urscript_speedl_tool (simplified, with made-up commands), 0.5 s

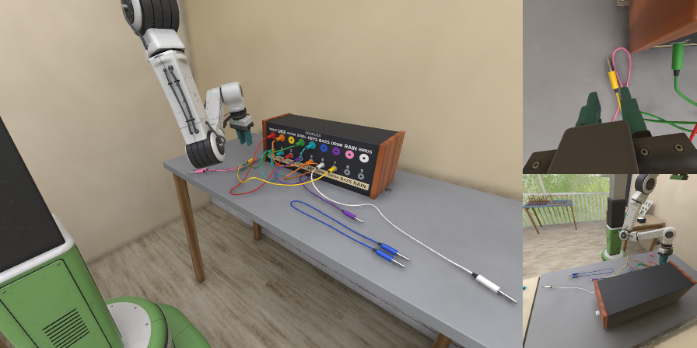R -80 343 1021, 16 97 21, 80 0 -60, 30. Base. Camera 1289, -2 45 90, 100 3 0

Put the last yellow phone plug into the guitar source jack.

speedl(in_tool([-0.020, 0.000, 0.143, 0.04, -0.01, -0.14]), a=5)
rq_move(174)
set_base([0.000, 0.000, 0.000])
